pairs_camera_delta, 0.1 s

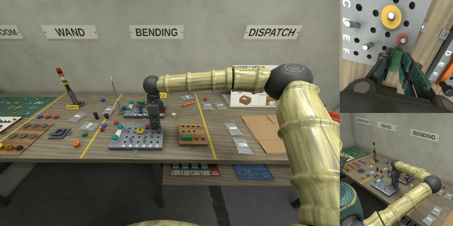R -82 58 720, -2 80 60, 1 -60 80, 24. Base. Head 7 37. Camera 1322, 0 -80 -60

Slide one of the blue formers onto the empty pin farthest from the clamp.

position x=+0 y=+0 z=+0 grip=+10 | base forward=+0 left=+0 turn_left=+0.0
